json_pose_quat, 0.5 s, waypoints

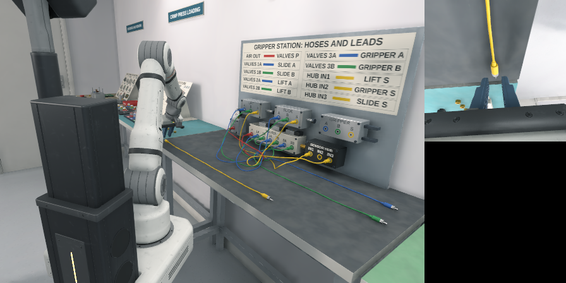R 601 232 43, 28 41 -87, -83 56 0, 21. Base. Camera -528 -422 408, 90 32 -30, 34 -94 2
{"arm": {"position": [0.601, 0.232, 0.043], "rotation": [0.227, -0.452, 0.854, 0.123], "gripper": 0.021}, "base": [0.000, 0.000, 0.000]}

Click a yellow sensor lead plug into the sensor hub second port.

{"arm": {"position": [0.599, 0.232, 0.016], "rotation": [0.227, -0.451, 0.854, 0.122]}}
